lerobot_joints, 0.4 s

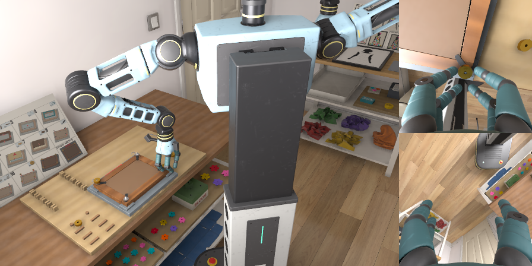R joints 19 115 -13 126 -66 83 118, 341 -369 425, 0 0 -100, 0 100 0, 112, tips 19 -66 131, 19 66 131, -19 66 131, -19 -66 131. L joints -25 76 -43 133 24 -59 -147, 163 275 74, 0 0 -100, 84 -55 0, 27, tips 19 22 130, 19 -21 131, -19 -14 130, -19 13 130. Torso joints 830. Base. Camera -881 272 904, 83 -10 -55, -14 -99 -4
{"right_j1.pos": 19.5, "right_j2.pos": 114.9, "right_j3.pos": -12.6, "right_j4.pos": 126.1, "right_j5.pos": -66.0, "right_j6.pos": 83.0, "right_j7.pos": 117.6, "right_grip.pos": 100, "right_thumb_x.pos": 18.6, "right_thumb_y.pos": -65.9, "right_thumb_z.pos": 131.1, "right_index_x.pos": 18.6, "right_index_y.pos": 65.8, "right_index_z.pos": 131.2, "right_middle_x.pos": -18.6, "right_middle_y.pos": 65.8, "right_middle_z.pos": 131.2, "right_ring_x.pos": -18.6, "right_ring_y.pos": -65.8, "right_ring_z.pos": 131.2, "left_j1.pos": -25.2, "left_j2.pos": 76.3, "left_j3.pos": -43.2, "left_j4.pos": 133.4, "left_j5.pos": 24.0, "left_j6.pos": -58.8, "left_j7.pos": -146.7, "left_grip.pos": 24, "left_thumb_x.pos": 19.0, "left_thumb_y.pos": 22.1, "left_thumb_z.pos": 130.3, "left_index_x.pos": 18.6, "left_index_y.pos": -21.1, "left_index_z.pos": 131.3, "left_middle_x.pos": -18.6, "left_middle_y.pos": -13.9, "left_middle_z.pos": 130.3, "left_ring_x.pos": -18.6, "left_ring_y.pos": 13.1, "left_ring_z.pos": 130.4, "t1.pos": 830.0, "forward.pos": 0.0, "left.pos": 0.0, "turn_left.pos": 0.0}

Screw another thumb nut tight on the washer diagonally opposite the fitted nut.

{"right_j1.pos": 19.5, "right_j2.pos": 114.9, "right_j3.pos": -12.7, "right_j4.pos": 126.2, "right_j5.pos": -66.0, "right_j6.pos": 83.0, "right_j7.pos": 117.7, "right_grip.pos": 100, "right_thumb_x.pos": 18.6, "right_thumb_y.pos": -65.8, "right_thumb_z.pos": 131.2, "right_index_x.pos": 18.6, "right_index_y.pos": 65.7, "right_index_z.pos": 131.2, "right_middle_x.pos": -18.6, "right_middle_y.pos": 65.7, "right_middle_z.pos": 131.2, "right_ring_x.pos": -18.6, "right_ring_y.pos": -65.7, "right_ring_z.pos": 131.2, "left_j1.pos": -32.9, "left_j2.pos": 69.7, "left_j3.pos": -30.5, "left_j4.pos": 132.1, "left_j5.pos": 26.8, "left_j6.pos": -63.2, "left_j7.pos": -94.7, "left_grip.pos": 27, "left_thumb_x.pos": 19.0, "left_thumb_y.pos": 23.2, "left_thumb_z.pos": 131.3, "left_index_x.pos": 18.6, "left_index_y.pos": -23.1, "left_index_z.pos": 131.3, "left_middle_x.pos": -18.6, "left_middle_y.pos": -23.3, "left_middle_z.pos": 130.6, "left_ring_x.pos": -18.6, "left_ring_y.pos": 23.7, "left_ring_z.pos": 130.9, "t1.pos": 830.2, "forward.pos": 0.0, "left.pos": 0.1, "turn_left.pos": 0.0}
